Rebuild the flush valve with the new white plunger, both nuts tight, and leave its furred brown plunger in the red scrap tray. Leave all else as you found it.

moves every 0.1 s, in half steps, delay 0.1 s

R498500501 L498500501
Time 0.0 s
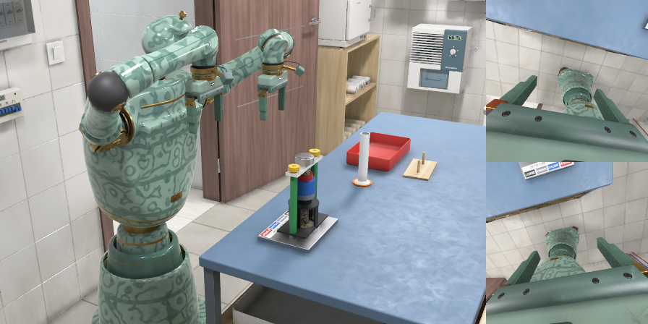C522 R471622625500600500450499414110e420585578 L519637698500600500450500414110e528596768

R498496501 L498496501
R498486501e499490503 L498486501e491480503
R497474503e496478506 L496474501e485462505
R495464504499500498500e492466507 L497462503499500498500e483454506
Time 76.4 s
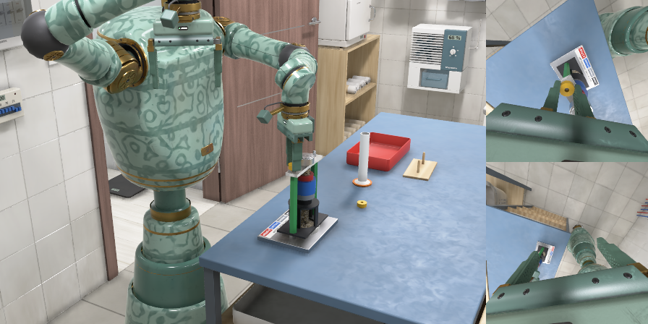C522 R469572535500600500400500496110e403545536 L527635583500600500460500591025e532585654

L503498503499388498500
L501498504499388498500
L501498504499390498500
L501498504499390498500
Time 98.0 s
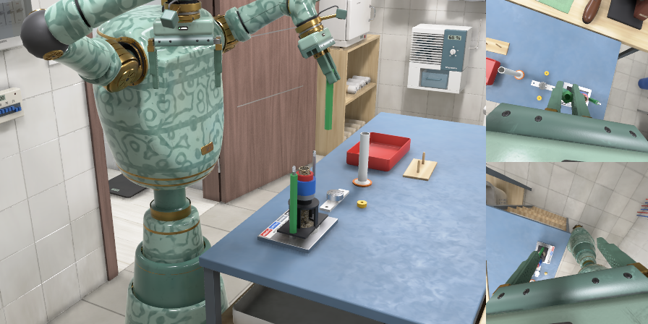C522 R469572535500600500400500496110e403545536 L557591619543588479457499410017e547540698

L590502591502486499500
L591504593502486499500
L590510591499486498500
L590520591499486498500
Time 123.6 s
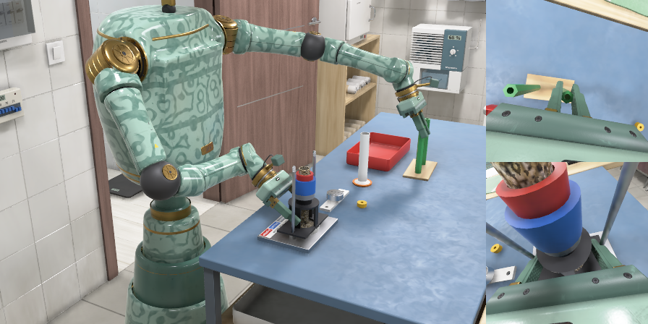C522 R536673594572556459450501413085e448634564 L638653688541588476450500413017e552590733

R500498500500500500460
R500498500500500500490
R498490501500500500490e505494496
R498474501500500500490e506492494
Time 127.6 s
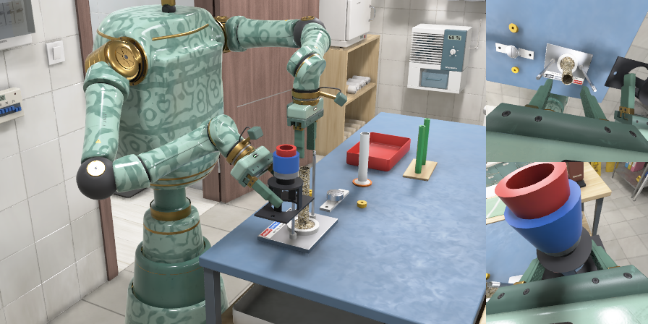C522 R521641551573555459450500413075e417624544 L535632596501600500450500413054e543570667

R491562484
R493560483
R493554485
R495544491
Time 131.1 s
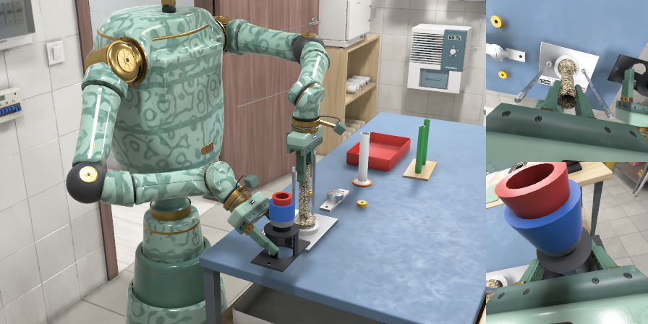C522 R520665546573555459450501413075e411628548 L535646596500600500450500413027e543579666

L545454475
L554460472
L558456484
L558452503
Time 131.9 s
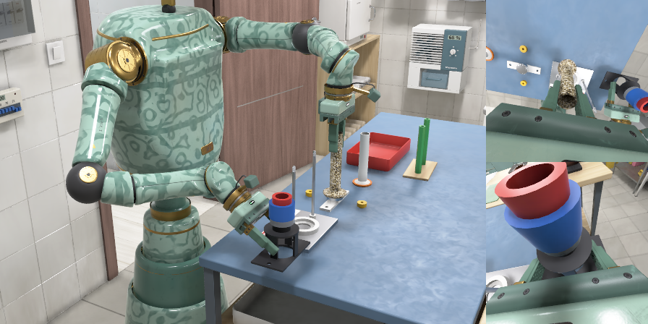C522 R520665546573555459450501413075e411628548 L555626596500600500450500413027e543570667

L541440596
R498498501 L542436600
L545436601
L545436601
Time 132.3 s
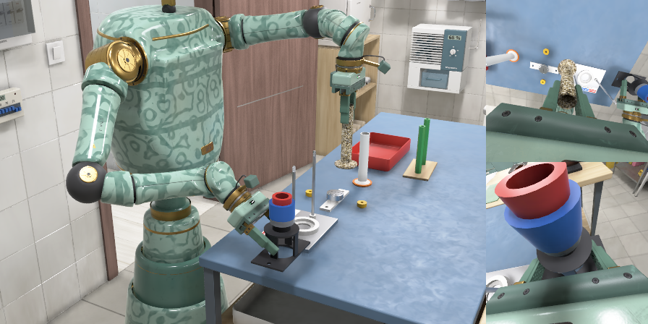C522 R519665546573555459450501413075e411628548 L564614616501600499450500413027e552562687

L545436601
L545438601
L546438603
L543438602
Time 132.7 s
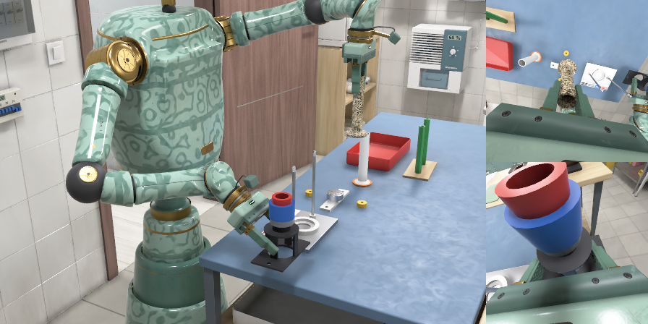C522 R519665546573555459450501413075e411628548 L574600637501600499450500413027e554556706

L542440598
L540446592
L539462588
L538480585
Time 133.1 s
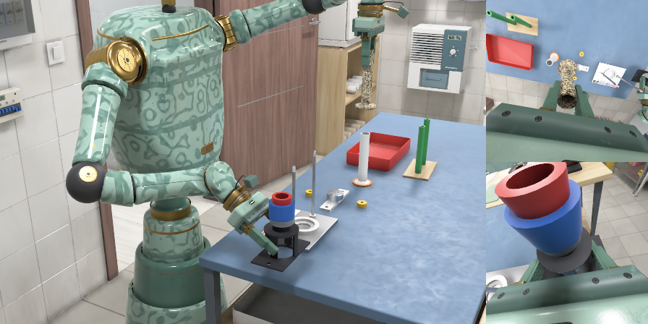C522 R519665546573555459450501413075e411628548 L583588658500600499450500413027e552551721

L535502577
L530522568
L525544559
L523560553
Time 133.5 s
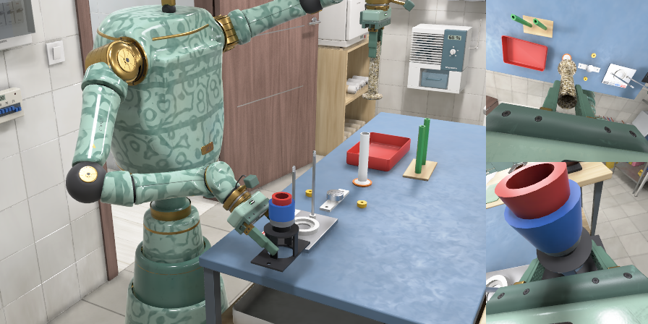C522 R519665546573555459450501413075e411628548 L591588675500600500450500413027e550553731

L525578557
L528592562
L530598566
L530598568
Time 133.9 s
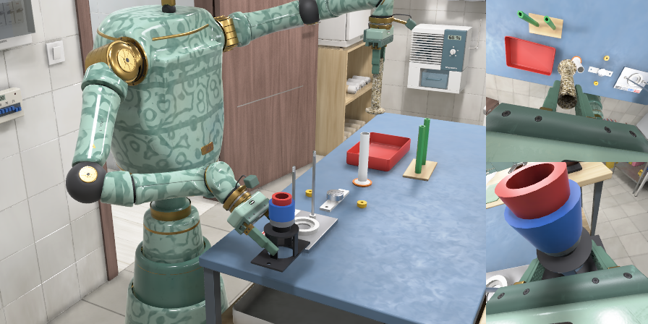C522 R519665546573555459450501413075e411628548 L597604687500600500450500413027e550563740

L528598569
L528598569
L526592563
L524580555
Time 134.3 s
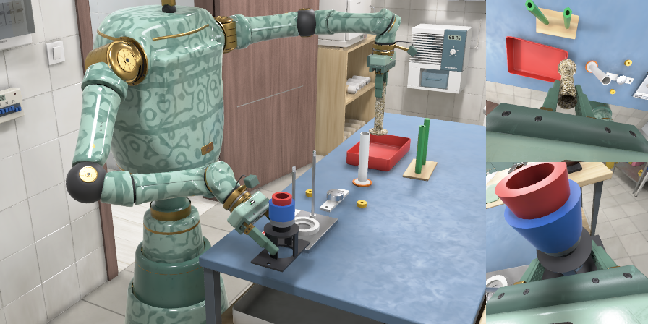C522 R519665546573555459450501413075e411628548 L603626702500600500450500413027e547574747

L520562544
L514542529
L505520515
hold
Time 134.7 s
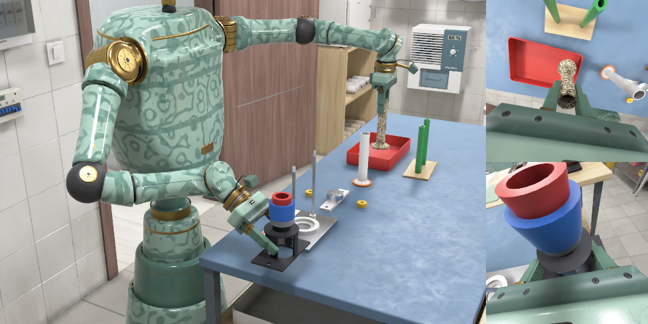C522 R519665546573555459450501413075e411628548 L608640712500600500450500413027e546580749

hold
hold
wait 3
L499498498
hold
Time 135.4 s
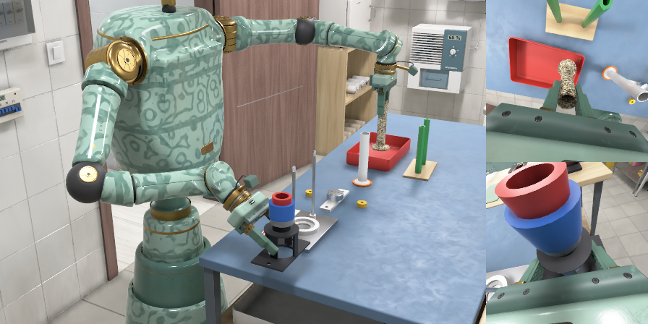C522 R519665546573555459450501413075e411628548 L608641713500600500450500413027e546580750

hold
hold
L497514499
L496532499
L496548501
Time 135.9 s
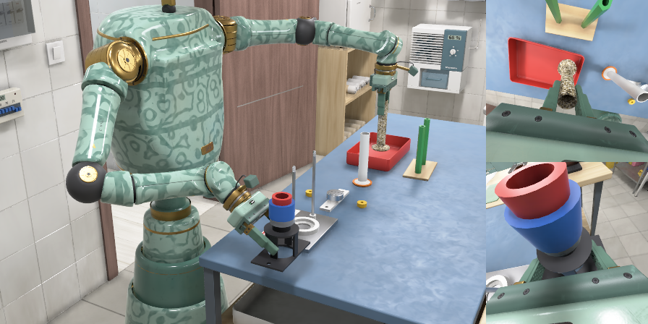C522 R519665546573555459450501413075e411628548 L608642712500600500450500413027e546580749

L498554501
L498546501
L500532500
L500516500
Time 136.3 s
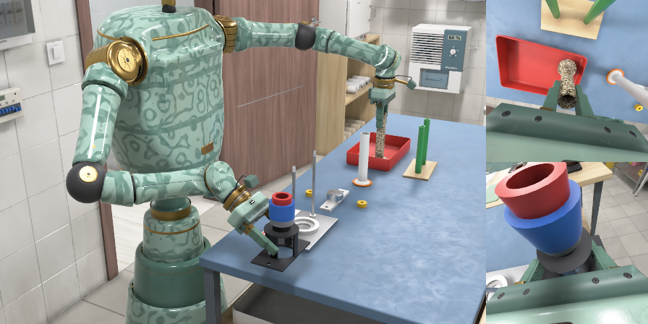C522 R519665546573555459450501413075e411628548 L607653712500600500450500414027e547584748

hold
hold
L499502503501500502527
hold
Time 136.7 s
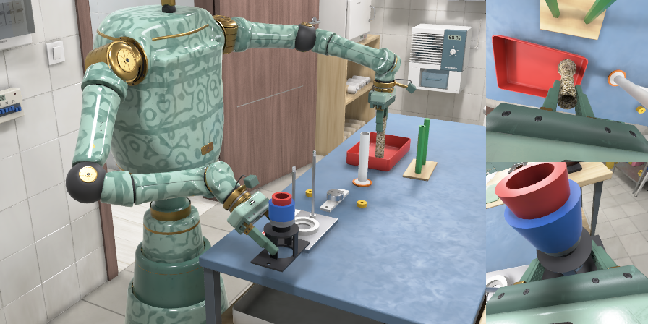C522 R519665546573555459450501413075e411628548 L607655712500600500450500413027e547585748

hold
hold
L499484498
L500458500
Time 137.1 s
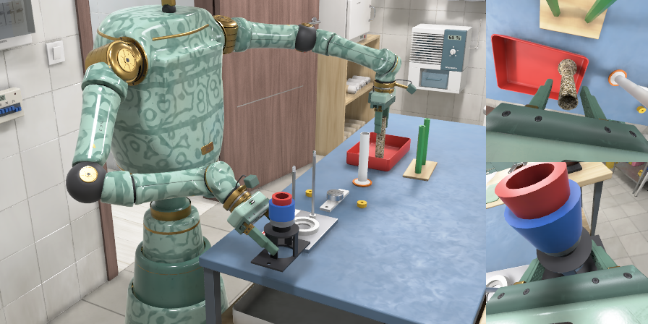C522 R519665546573555459450501413075e411628548 L607655712499600501450500413054e547585748

L500440500
L497436499
L491444490499500496500
L482458476498500492500
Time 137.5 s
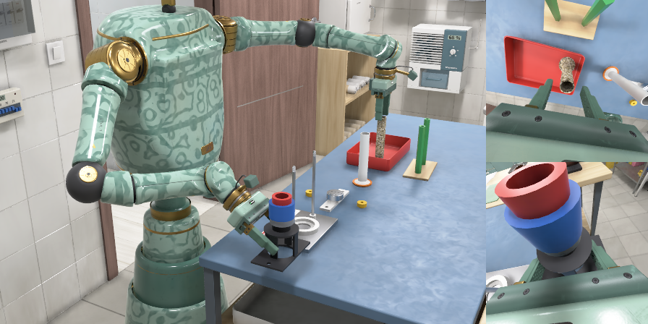C522 R519665546573555459450501413075e411628548 L607643712500600500450500413054e546582749

L473476460495500491500
L464490446492500488500
L453500431488500483500
L439502414487500479500e490496516
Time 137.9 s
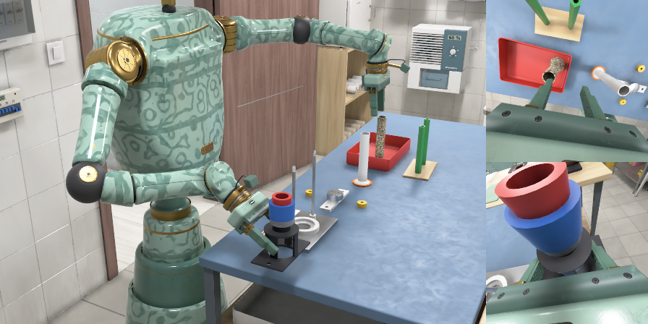C522 R519665546573555459450501413075e411628548 L601638702509600496450501413054e544580753

L434500406486500477500
L437500409485500480500
L447500425488500483500
L461500443491502486500
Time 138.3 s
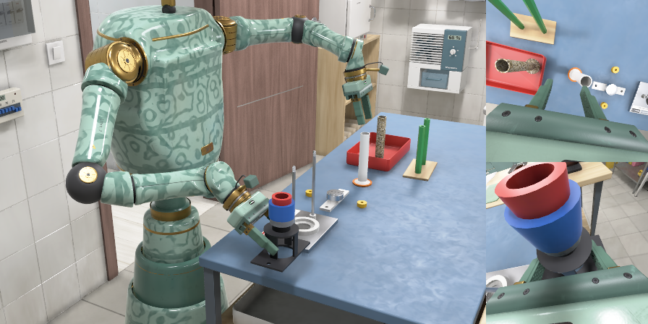C522 R519665546573555459450501413075e411628548 L587639683525596486450501413054e543580755

L476500464493502492500
L489500485
hold
hold
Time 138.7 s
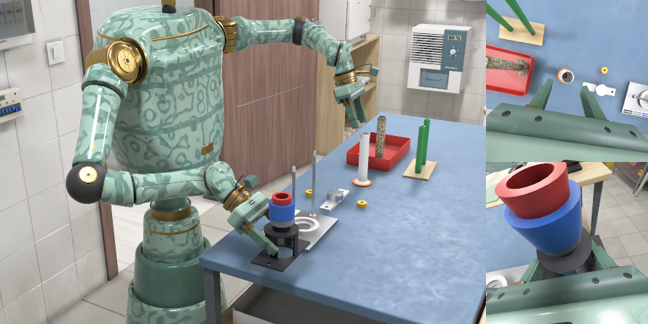C522 R519665546573555459450501413075e411628548 L583639676530594483450500414054e544581754

hold
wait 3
L501498502
hold
hold
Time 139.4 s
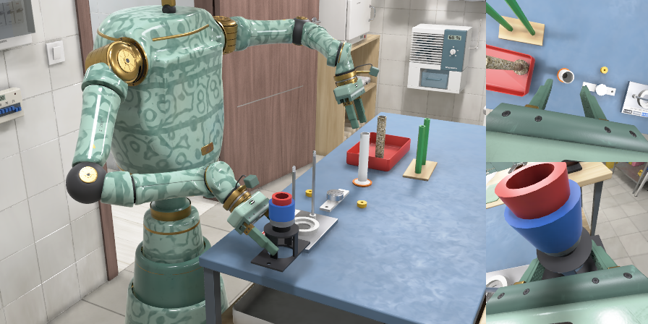C522 R519665546573555459450501413075e411628548 L583639676530594483450500414054e544581754

hold
L506520498
L513542494
L518558490
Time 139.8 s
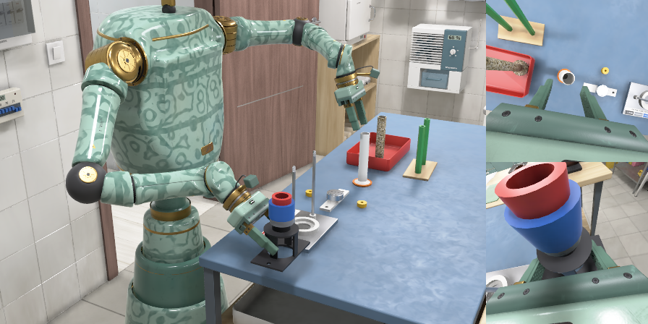C522 R519665546573555459450501413075e411628548 L584642676530594483450500414054e544581753

L520562489500498500500
L514552491
L510536493
L505520496
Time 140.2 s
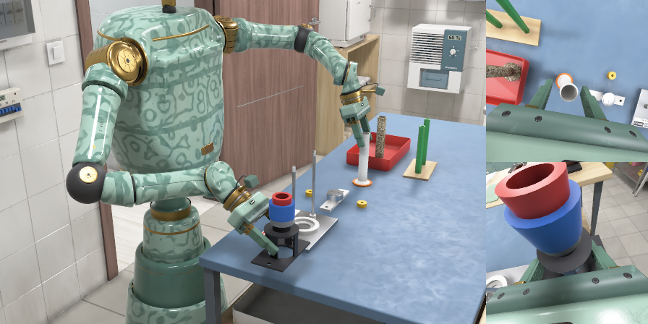C522 R519665546573555459450501413075e411628548 L588654674530594483450500413054e546586749

hold
hold
hold
hold
L498498501500500500460
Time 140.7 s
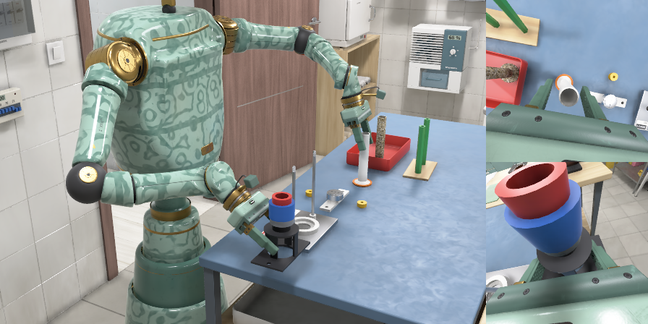C522 R519665546573555459450501413075e411628548 L588655674530594483450500413054e546587748

L498498501500500500460
L498500501500500500461
hold
L500496500
L497474497
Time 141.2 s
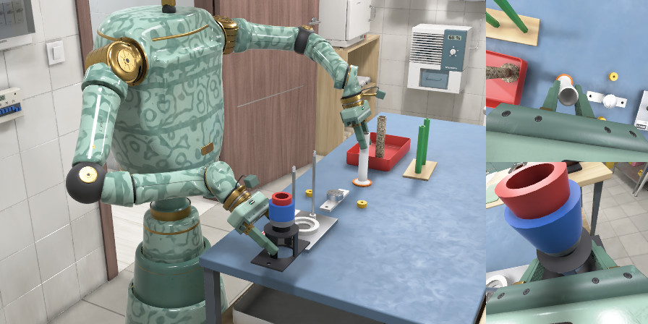C522 R519665546573555459450501413075e411628548 L588655674530594483450500413027e546587748

L491450492
L479440481
L469438470
L456430455
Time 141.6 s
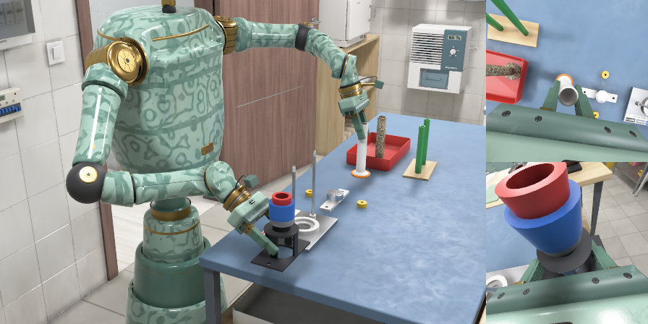C522 R519665546573555459450501413075e411628548 L585645671530594483450500413027e547585748

L444422444e520462464
L439416440
L436412437
L436412437
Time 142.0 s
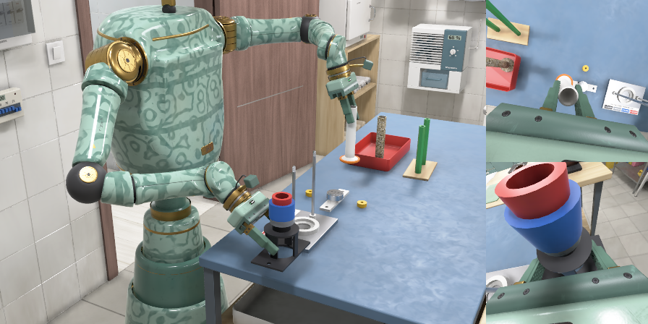C522 R519665546573555459450501413075e411628548 L574628659530594483450500413027e551577741

L436412437
L435412435
L433412435
L433418433
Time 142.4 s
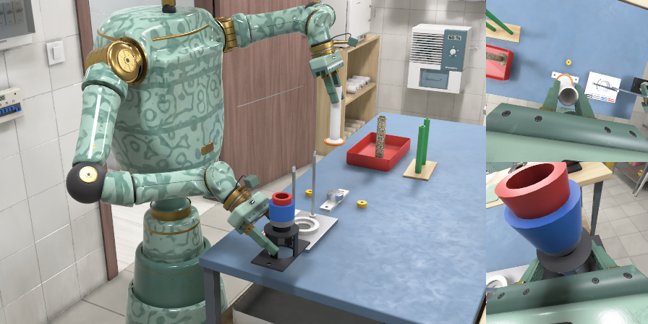C522 R519665546573555459450501413075e411628548 L560609645530594483450500413027e554565727

L429426428
L423440422
L418456419
L418474419
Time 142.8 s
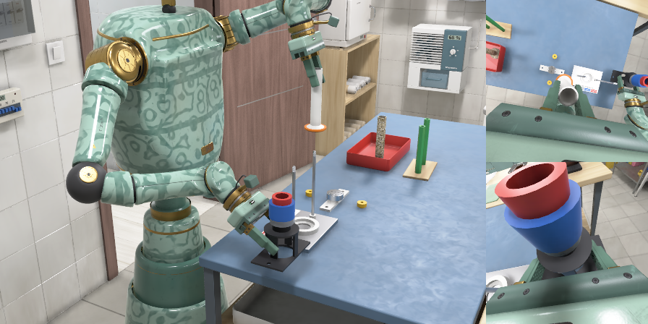C522 R519665546573555459450501413075e411628548 L544595629530594484451501413027e552549708

L418490421e470474405
L424510426e471492409
L433530433498502501500e473508414
L448556447
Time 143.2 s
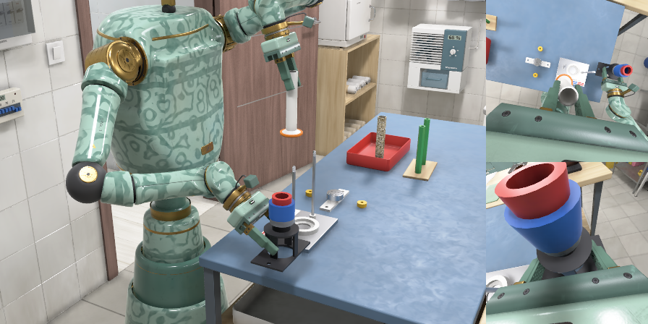C522 R519665546573555459450501413075e411628548 L527594612530594484451501413027e545542687

L461580462
L479598479
L491608492
L498614501e518582484
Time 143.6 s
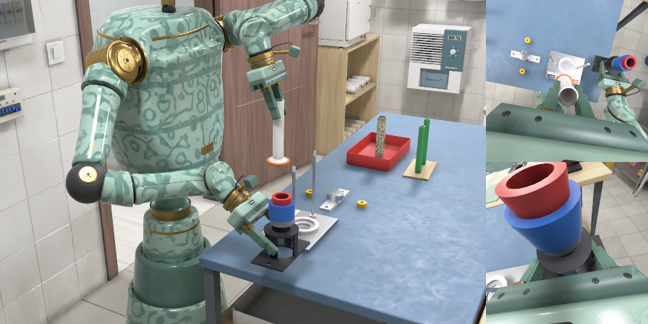C522 R519665546573555459450501413075e411628548 L520612604530594483450500413027e542549674

L501612502
L501598502
L500576500
L510548497
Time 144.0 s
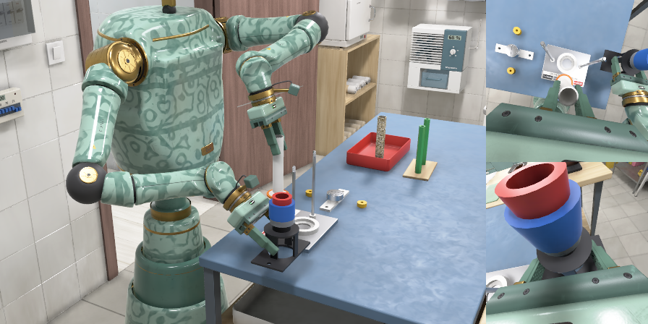C522 R519665546573555459450501413075e411628548 L520635604530594483450500413027e545565670

L522524489
L541508476
L557504467
L557510467
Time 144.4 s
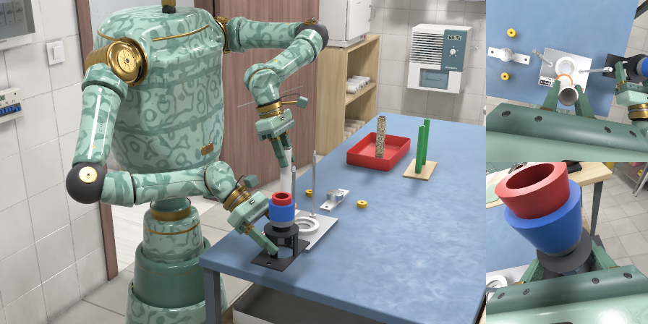C522 R519665546573555459450501413075e411628548 L527640600529594483450500413027e545572670

L548518474
L532526483
L516534491
L505522496
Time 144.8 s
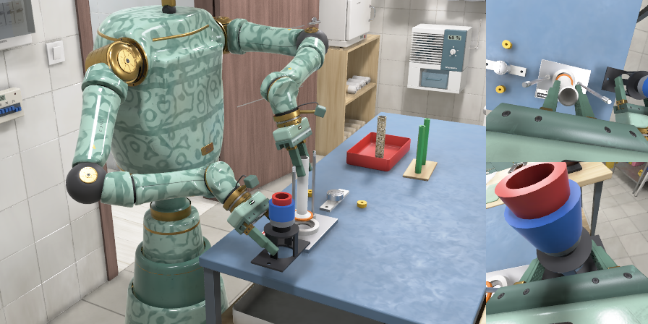C522 R519665546573555459450501413075e411628548 L536645595529594483450500413027e545577670

L500508500
hold
hold
hold
hold
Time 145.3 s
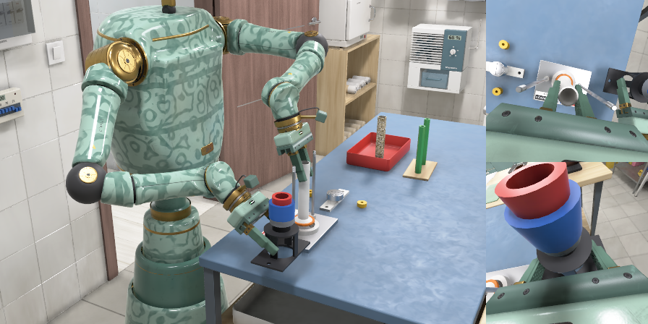C522 R519665546573555459450501413075e411628548 L536647595530594483450500413027e545579670

hold
L499506503
L499516503
L500518500
L500514500
L498506501502500499500
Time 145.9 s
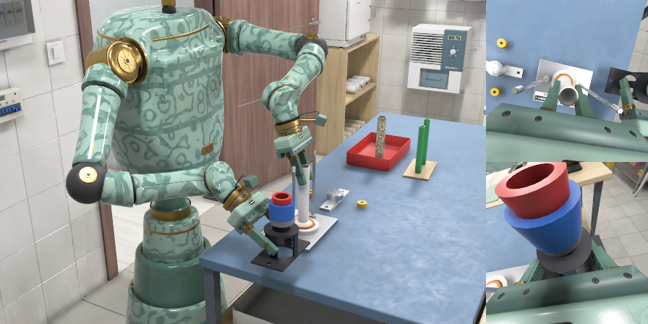C522 R519665546573555459450501413075e411628548 L536650595530594483450500413027e545581670

hold
L501500502500500500500
L501500502
R501496502e503492495 L501500502500500500527
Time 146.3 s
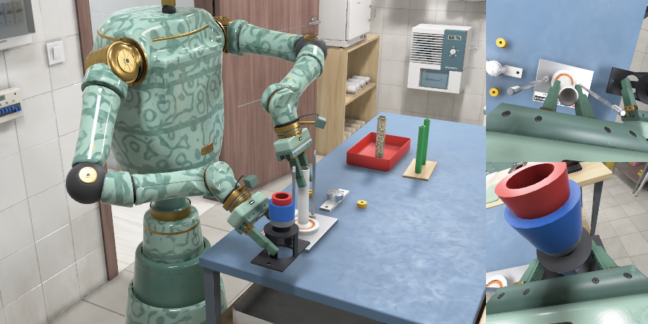C522 R519665546573555459450501413075e411628548 L536651595530594483450501414027e545582669

R501482504
R502466508 L498496501
R502452514 L491474505
R505440517 L484448509
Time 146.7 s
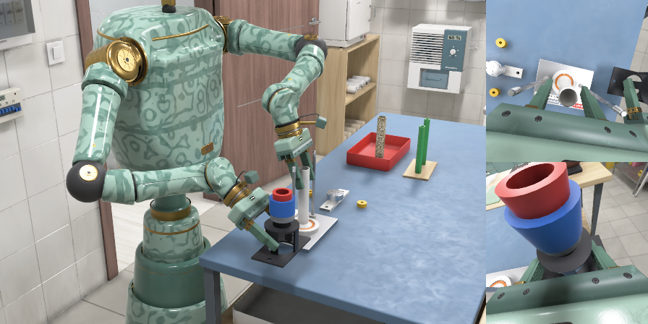C522 R520662547573555459450501413075e411626547 L536651595530594483450501414054e545581669

R506436519 L479424513
R506434519 L477412514
R506434519e523492493 L485418511
R506434519 L498432507499500498500
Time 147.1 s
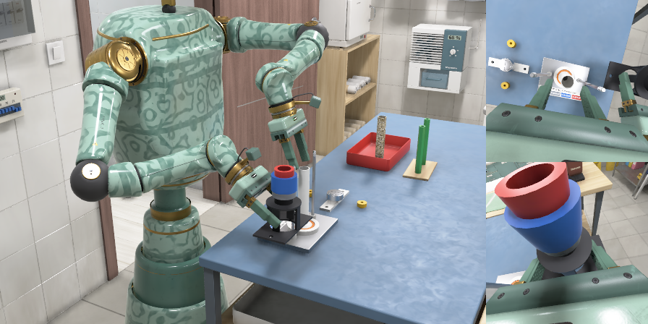C522 R521649550573555459450501413075e414626546 L532636598530594483450500414054e545571671

R506434519 L515450514
R508434518 L527464527499500498500
R508434518 L543482541e524496549
R506434519 L552494553499500498500e531512564
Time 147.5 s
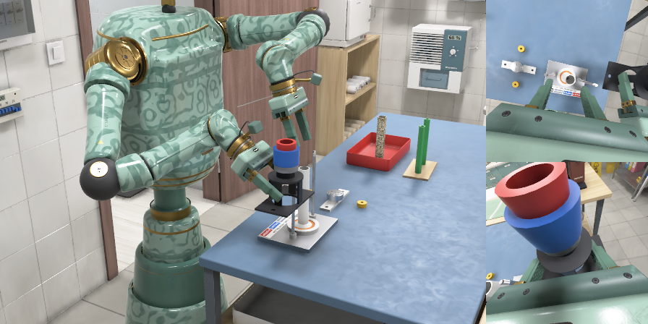C522 R522635554573555459450501413075e421624545 L534625601531593482450500414054e547563675

R506436519 L569498566e535516583
R506436519e546490500 L583500576497500497500e531512597
R507442517 L590500585e526512609
R505450515 L591500587499500496500e518516608
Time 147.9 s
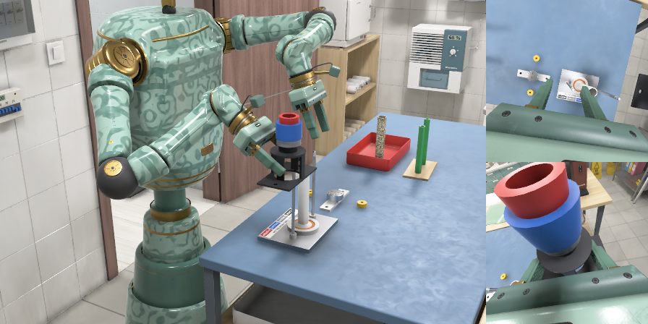C522 R523621558573555459450501413075e430623545 L549624614532593481450500414054e554566693

R504466518 L591504587499500496500e510524604
R506474519 L591506587499500496500
R511490528 L590510585499500496500
R512498538 L592512584
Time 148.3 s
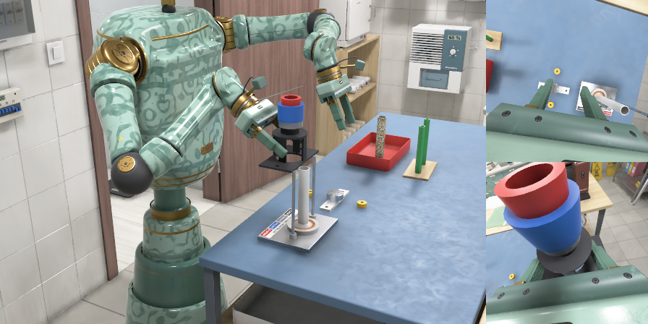C522 R524613562573555458450501413075e437622546 L569625633534592479449500414054e556570716

R515510548 L591518586499498496500
R517516553 L588520585499498496500
R518520557 L590522585499500496500
R519522561 L590524585498500494500
